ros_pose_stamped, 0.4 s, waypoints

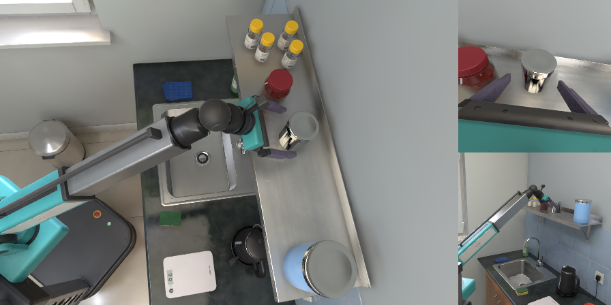R 766 -569 1565, 57 -58 -58, -71 -70 0, 128. Camera 337 -548 2359, 33 8 -94, 59 -80 13
pose: {position: {x: 0.7660, y: -0.5689, z: 1.5646}, orientation: {x: 0.821, y: -0.341, z: 0.423, w: 0.177}}
gripper: {position: 0.1277}

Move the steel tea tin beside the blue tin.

pose: {position: {x: 0.7954, y: -0.6034, z: 1.5527}, orientation: {x: 0.820, y: -0.340, z: 0.425, w: 0.177}}
